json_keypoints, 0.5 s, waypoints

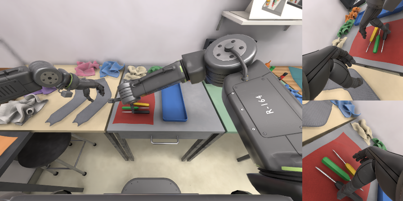R 494 95 826, 0 0 -100, 100 4 0, 81, tips 12 -11 103, 18 89 104, 3 89 106, -11 90 102, -24 88 86. L 482 262 893, 0 0 -100, -75 66 0, 40, tips 13 -13 105, 18 -65 105, 3 -66 105, -11 -66 102, -23 -68 92. Base. Head 0 49. Camera 131 2 1269, 66 0 -75, 0 -100 0
{"right": {"points": [494.1, 95.1, 945.8, 444.0, 93.1, 825.7, 544.5, 96.6, 825.9], "thumb": [12.3, -11.0, 103.1], "index": [17.7, 88.8, 104.3], "middle": [3.2, 89.4, 105.7], "ring": [-10.9, 89.9, 102.1], "little": [-23.7, 88.1, 85.6]}, "left": {"points": [481.5, 262.2, 1013.0, 458.9, 281.5, 893.0, 504.2, 242.1, 893.1], "thumb": [12.7, -13.0, 104.6], "index": [17.6, -65.2, 105.5], "middle": [3.0, -65.9, 105.3], "ring": [-10.6, -66.3, 102.2], "little": [-22.9, -67.6, 92.1]}, "base": [0.0, 0.0, 0.000], "head": [0.001, 0.852]}

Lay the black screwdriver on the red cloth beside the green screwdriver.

{"right": {"points": [493.4, 89.6, 918.4, 442.9, 88.0, 798.4, 543.5, 90.1, 798.3], "thumb": [12.4, -11.0, 103.2], "index": [17.7, 88.8, 104.5], "middle": [3.2, 89.6, 105.7], "ring": [-10.9, 89.9, 102.2], "little": [-23.5, 87.6, 85.3]}, "left": {"points": [481.6, 262.2, 1013.0, 459.0, 281.5, 892.9, 504.2, 242.1, 893.0], "thumb": [12.8, -12.8, 104.6], "index": [17.5, -65.4, 105.5], "middle": [3.0, -66.0, 105.3], "ring": [-10.6, -65.6, 102.5], "little": [-22.8, -67.8, 92.1]}, "base": [-0.2, 0.1, 0.000]}
